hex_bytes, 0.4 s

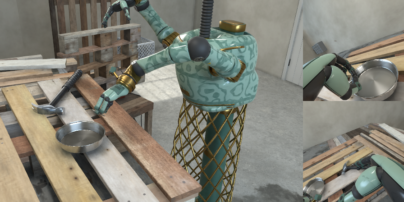R -122 226 1128, -5 62 -79, -93 27 27, 81, tips 13 -10 103, 18 89 104, 3 90 105. L -148 457 832, -44 88 -19, 28 34 90, 0, tips 15 -33 90, 17 -43 92, 5 -37 54. Camera 674, 1 44 90, 100 -3 0

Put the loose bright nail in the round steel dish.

8037FF8048008008000008008008008008008008008008008F569497B832822B38FFF800800800800800800800800800
